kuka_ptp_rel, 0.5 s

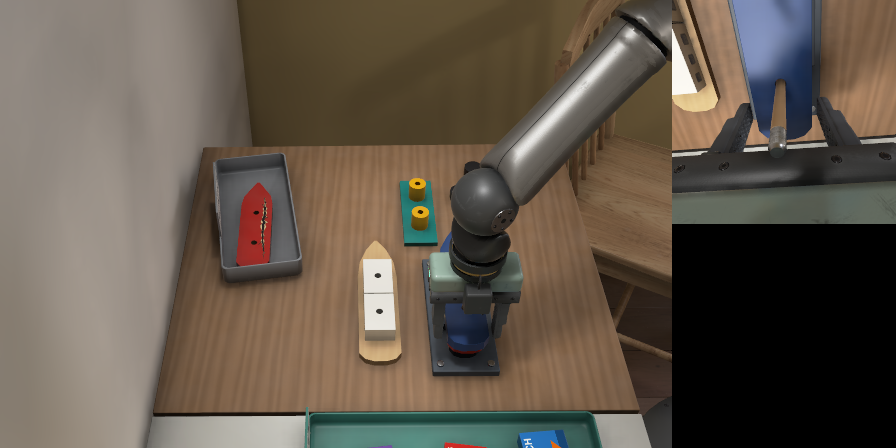R joints 5 42 24 93 -22 49 -62, 590 117 62, 0 0 -100, -100 0 0, 66. Torso joints 467. Base. Camera 743 828 929, 2 -72 -69, -100 -1 -2

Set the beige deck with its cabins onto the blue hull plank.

PTP_REL {A1 0.74, A2 -2.63, A3 1.07, A4 -0.82, A5 1.31, A6 3.34, A7 -0.98}
